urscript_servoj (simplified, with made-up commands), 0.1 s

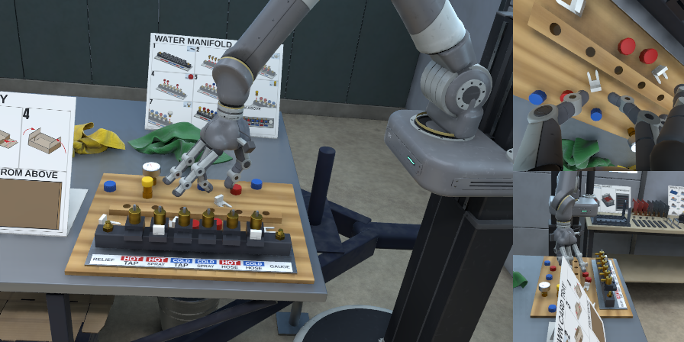R joints -4 35 -13 114 11 34 -56, 565 -49 71, 7 4 -100, 91 40 8, 33, tips 0 -29 176, 30 124 157, 0 27 178, -30 121 160. Torso joints 837. Camera 699 988 707, -18 -85 -49, -98 15 10
servoj([-0.0635, 0.6044, -0.2190, 1.9968, 0.1955, 0.5927, -0.9774])
rq_move(200)
set_thumb([0.000, -0.029, 0.176])
set_index([0.030, 0.124, 0.157])
set_middle([0.000, 0.027, 0.178])
set_ring([-0.030, 0.121, 0.160])
set_torso([0.837])

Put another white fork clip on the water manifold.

servoj([-0.0714, 0.6104, -0.2238, 2.0077, 0.2103, 0.5651, -0.9532])
set_ring([-0.030, 0.126, 0.156])
